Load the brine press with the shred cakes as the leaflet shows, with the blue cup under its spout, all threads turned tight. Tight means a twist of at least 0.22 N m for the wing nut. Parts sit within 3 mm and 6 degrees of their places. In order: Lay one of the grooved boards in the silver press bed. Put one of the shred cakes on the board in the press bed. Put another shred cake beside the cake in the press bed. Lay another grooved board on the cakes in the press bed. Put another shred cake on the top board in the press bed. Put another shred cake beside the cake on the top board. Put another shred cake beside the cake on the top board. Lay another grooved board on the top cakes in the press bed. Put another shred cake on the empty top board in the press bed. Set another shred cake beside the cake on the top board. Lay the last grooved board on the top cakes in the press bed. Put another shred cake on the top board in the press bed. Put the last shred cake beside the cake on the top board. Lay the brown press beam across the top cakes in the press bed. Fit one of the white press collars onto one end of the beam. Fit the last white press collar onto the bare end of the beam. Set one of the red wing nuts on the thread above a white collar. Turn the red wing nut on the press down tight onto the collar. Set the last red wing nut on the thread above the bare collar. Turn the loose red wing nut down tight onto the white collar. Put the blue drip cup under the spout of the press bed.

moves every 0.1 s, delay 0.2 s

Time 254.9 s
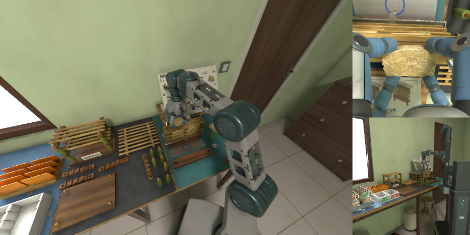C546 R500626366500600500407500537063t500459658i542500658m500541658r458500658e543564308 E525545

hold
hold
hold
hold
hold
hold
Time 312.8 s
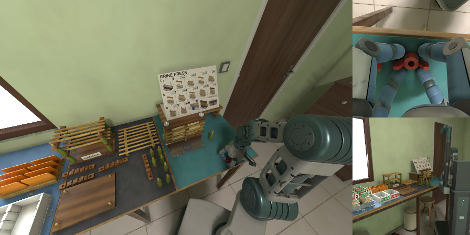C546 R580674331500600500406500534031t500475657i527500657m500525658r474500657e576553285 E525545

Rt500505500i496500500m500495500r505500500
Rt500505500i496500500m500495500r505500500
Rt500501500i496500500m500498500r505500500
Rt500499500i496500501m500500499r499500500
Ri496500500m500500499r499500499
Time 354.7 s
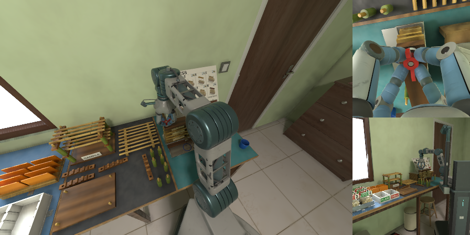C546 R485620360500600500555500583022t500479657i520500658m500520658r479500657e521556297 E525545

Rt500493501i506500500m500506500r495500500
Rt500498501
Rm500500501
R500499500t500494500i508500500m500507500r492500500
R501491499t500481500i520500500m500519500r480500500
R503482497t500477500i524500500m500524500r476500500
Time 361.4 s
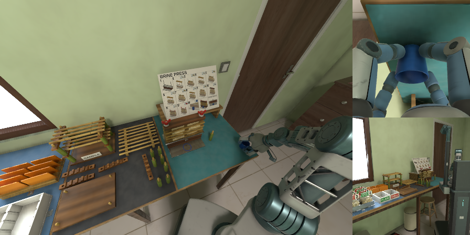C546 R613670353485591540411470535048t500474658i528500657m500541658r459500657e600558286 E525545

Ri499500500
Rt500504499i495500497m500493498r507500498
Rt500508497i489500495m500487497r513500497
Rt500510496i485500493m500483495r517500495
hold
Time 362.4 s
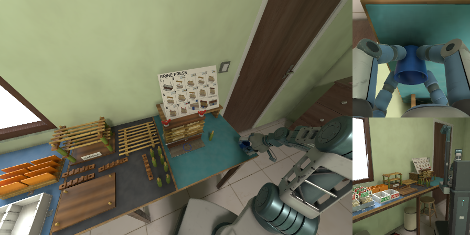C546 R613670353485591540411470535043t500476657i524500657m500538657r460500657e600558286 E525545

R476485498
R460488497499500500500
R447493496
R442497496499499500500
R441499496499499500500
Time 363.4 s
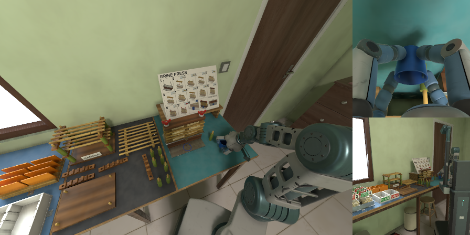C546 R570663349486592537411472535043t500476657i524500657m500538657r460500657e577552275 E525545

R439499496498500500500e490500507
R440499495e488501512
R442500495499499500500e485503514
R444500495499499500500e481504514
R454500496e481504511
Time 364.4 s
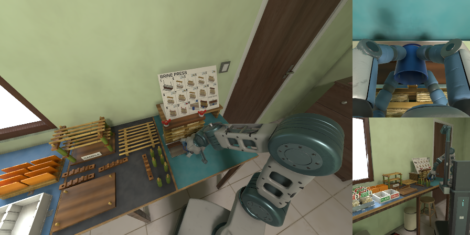C546 R521663345486593534410474536043t500476657i524500657m500538657r460500657e564553283 E525545

hold
hold
hold
hold
hold
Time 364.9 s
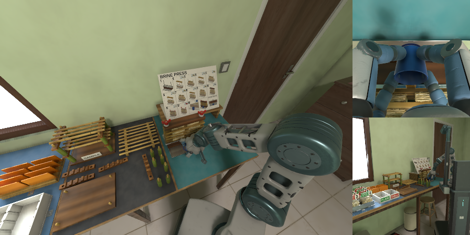C546 R521664345486593534410473535043t500476657i524500657m500538657r460500657e564554283 E525545

hold
hold
hold
hold
hold
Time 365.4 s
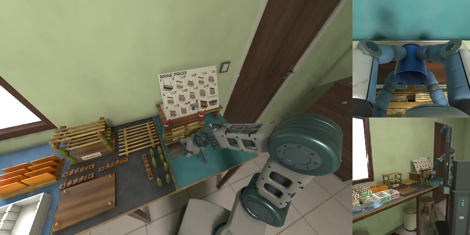C546 R521664345486593534410473535043t500476657i524500657m500538657r460500657e564554283 E525545

R500506503t500507497i488500495m500485495
R499512505
R497512509
R495508511
R496504511500501499500
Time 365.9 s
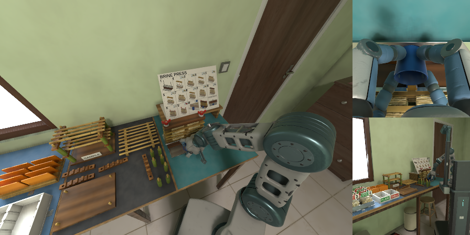C546 R521667346486593534410473535043t500476657i524500657m500538657r461500657e561555286 E525545

R497503509
R498501505500500500500
hold
hold
hold
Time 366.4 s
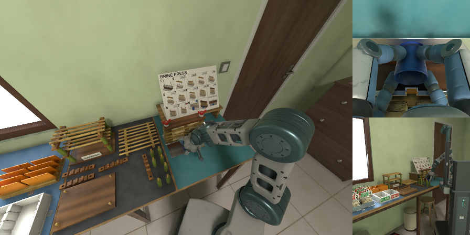C546 R519669351487593534410474536043t500476657i524500657m500538657r461500657e558556290 E525545

R500500500
hold
hold
R499500500
R499500499
R499500499
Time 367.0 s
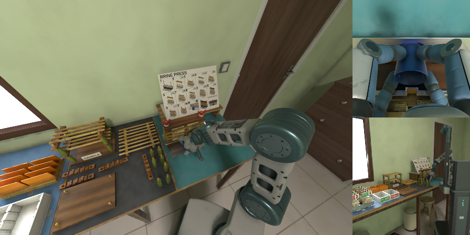C546 R519669351487593534410474536043t500476657i524500657m500538657r461500657e558556290 E525545

hold
hold
hold
hold
hold
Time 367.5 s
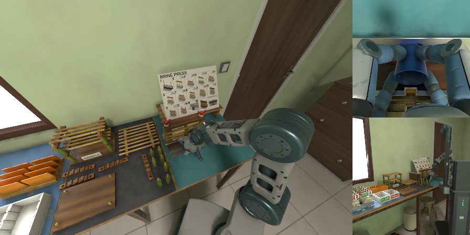C546 R518669351487593534410474536043t500476657i524500657m500538657r461500657e558556290 E525545

hold
Rt500495500i503500500m500504500r495500500
Rt500496499
hold
Rt500495500i503500500m500504500r496500500
Rt500496501i503500500m500505500r496500500
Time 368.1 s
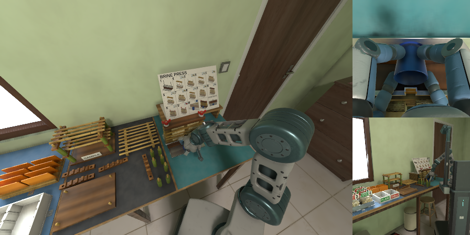C546 R519669351487593534410474536050t500472656i527500657m500541657r456500657e558556290 E525545

Ri504500500m500505500
Ri504500500
Rt500499501r497500501
hold
Rm500503501r498500501
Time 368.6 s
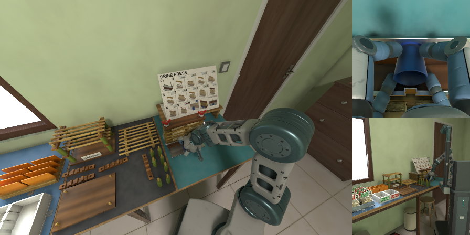C546 R519669351487593534410474536058t500468657i531500657m500546657r454500657e558556290 E525545

Ri501500501m500502501
hold
hold
Rm500501500
Rr499500500
Rm500501499r499500499
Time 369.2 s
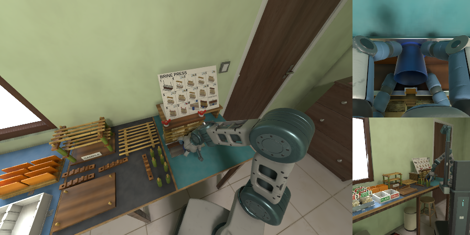C546 R519669351487593534410474536060t500468658i533500658m500547658r453500658e558556290 E525545

hold
hold
hold
hold
hold
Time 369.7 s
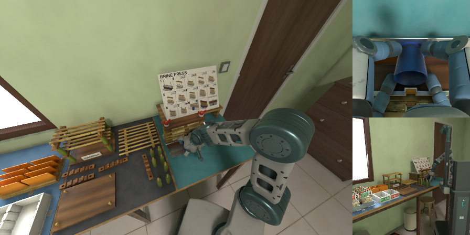C546 R519669351487593534410474536060t500468658i533500658m500547657r453500657e558556290 E525545

hold
hold
hold
hold
hold
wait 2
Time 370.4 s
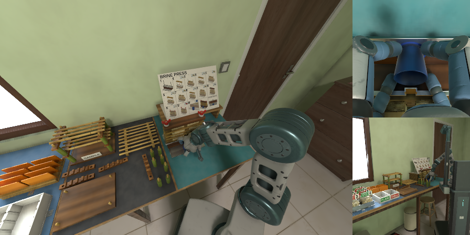C546 R519669351487593534410474536060t500468658i533500658m500547657r453500657e558556290 E525545

hold
hold
hold
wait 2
R501492498
R502483495
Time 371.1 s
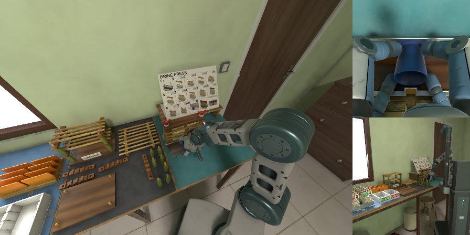C546 R519669351487593534410474536060t500468658i533500658m500547657r453500657e558556290 E525545

R503479492m500500501r500500501
R504477489
R507472482497500499500
R510467473495500498500
R513465465493500497500
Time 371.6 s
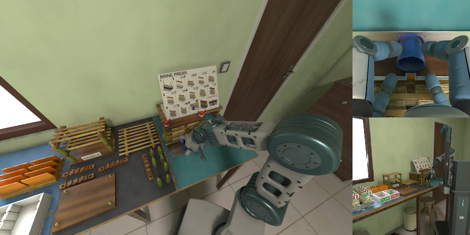C546 R521655344487594532410475537060t500468658i533500658m500547658r453500658e567553280 E525545

R514467463492500497500
R512474471493500497500
R508483481495500498500
R503492490
hold
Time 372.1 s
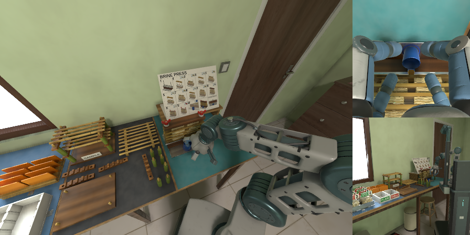C546 R527642329491597523409482539060t500468658i533500658m500547658r453500658e580552267 E525545

hold
R500500501499500500500
hold
hold
hold
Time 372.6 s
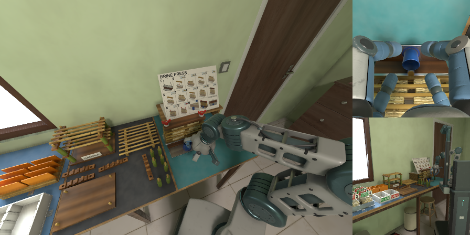C546 R527641329491597522409483539060t500468658i533500658m500547658r453500658e580552267 E525545

hold
hold
hold
hold
hold
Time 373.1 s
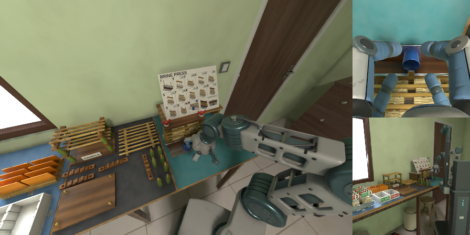C546 R527641329491597522409483539060t500468658i533500658m500547658r453500658e580552267 E525545

hold
hold
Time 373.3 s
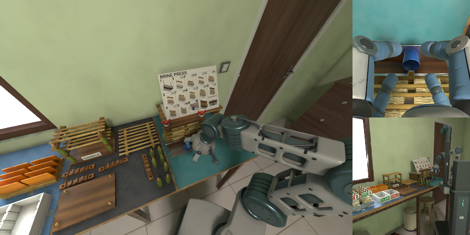C546 R527641329491597522409483539060t500468658i533500658m500547658r453500658e580552267 E525545

hold
hold
hold
hold
hold
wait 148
done
